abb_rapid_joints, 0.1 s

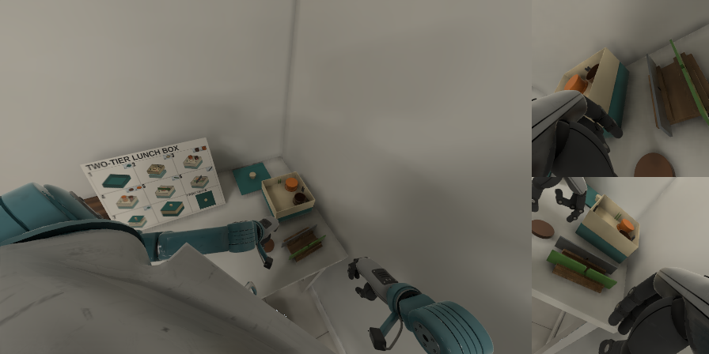R joints 3 29 -33 131 19 -74 9, 330 -109 895, 0 0 -100, 79 61 0, 18, tips 15 30 124, 21 63 125, 4 63 125. L joints 0 36 -43 122 -7 -68 53, 338 173 824, 1 0 -100, -100 5 -1, 40, tips 15 -9 124, 15 -85 125, 6 -43 74. Torso joints 388. Base. Head 32 48. Camera 109 42 1443, 56 36 -75, 53 -85 0
T_ROB_R: MoveAbsJ [2.8,28.9,-33.4,130.6,19.2,-74.3,8.7], vmax, fine, tool0;
T_ROB_R: g_MoveTo 17.9;
T_ROB_R: Set_thumb [15.3,30.4,124.1];
T_ROB_R: Set_index [21.0,63.3,125.3];
T_ROB_R: Set_middle [4.1,63.4,125.4];
T_ROB_L: MoveAbsJ [0.1,36.2,-42.9,122.0,-6.8,-68.5,53.4], vmax, fine, tool0;
T_ROB_L: g_MoveTo 39.7;
T_ROB_L: Set_thumb [15.4,-9.2,124.1];
T_ROB_L: Set_index [15.3,-84.6,124.8];
T_ROB_L: Set_middle [6.3,-43.2,74.4];
Set_torso [388.3];
Set_base [0.0,0.0,0.0];
Set_head [32.3,48.2];

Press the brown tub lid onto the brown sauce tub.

T_ROB_R: g_MoveTo 18.0;
T_ROB_R: Set_thumb [15.3,29.8,124.2];
T_ROB_R: Set_index [21.1,64.0,124.8];
T_ROB_R: Set_middle [3.9,63.9,125.0];
T_ROB_L: MoveAbsJ [-1.9,36.0,-43.4,118.2,-9.1,-63.5,54.9], vmax, fine, tool0;
T_ROB_L: g_MoveTo 39.5;
T_ROB_L: Set_thumb [15.4,-9.3,124.1];
T_ROB_L: Set_index [15.3,-85.2,124.8];
T_ROB_L: Set_middle [6.3,-43.1,74.4];
Set_base [-0.2,0.1,0.0];
Set_head [32.2,48.2];
